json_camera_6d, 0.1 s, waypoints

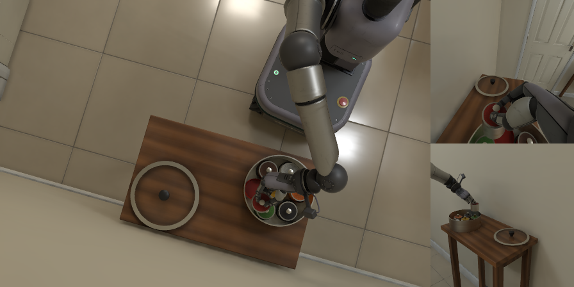R 120 145 1221, -35 63 69, -84 -53 6, 4, tips 13 27 104, 13 48 106, 6 38 53, -8 35 47. Base. Camera 1388, 0 -11 -99
{"arm": {"position": [0.120, 0.145, 1.221], "rotation": [-0.409, 0.561, -0.720, -0.844, -0.533, 0.064], "gripper": 0.004, "thumb": [0.013, 0.027, 0.104], "index": [0.013, 0.048, 0.106], "middle": [0.006, 0.038, 0.053], "ring": [-0.008, 0.035, 0.047]}, "base": [0.000, 0.000, 0.000]}

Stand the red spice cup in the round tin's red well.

{"arm": {"position": [0.115, 0.119, 1.231], "rotation": [-0.499, 0.494, -0.712, -0.755, -0.651, 0.078], "gripper": 0.000, "thumb": [0.014, 0.037, 0.101], "index": [0.015, 0.037, 0.101], "middle": [0.006, 0.038, 0.053], "ring": [-0.009, 0.036, 0.047]}, "base": [0.000, 0.000, 0.001]}
